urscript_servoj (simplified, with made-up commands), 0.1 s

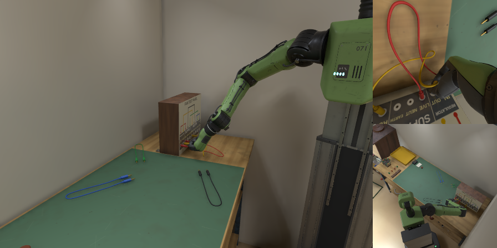R joints -44 65 105 -53 -24, 264 -585 53, 10 -94 -32, 51 32 -80, 0, tips 17 38 124, 17 55 125, 7 44 68, -10 41 60. Torso joints 770. Base. Camera 918 271 478, -57 -77 -28, -81 59 1
servoj([-0.7719, 1.1346, 1.8272, -0.9187, -0.4261])
rq_move(255)
set_thumb([0.017, 0.038, 0.124])
set_index([0.017, 0.055, 0.125])
set_middle([0.007, 0.044, 0.068])
set_ring([-0.010, 0.041, 0.060])
set_torso([0.770])
set_base([0.000, 0.000, 0.0000])

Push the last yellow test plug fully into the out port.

servoj([-0.7709, 1.1531, 1.7955, -0.8739, -0.3987])
set_thumb([0.016, 0.044, 0.122])
set_index([0.017, 0.050, 0.123])
set_middle([0.007, 0.044, 0.069])
set_ring([-0.010, 0.041, 0.061])
set_base([0.000, 0.000, 0.0001])
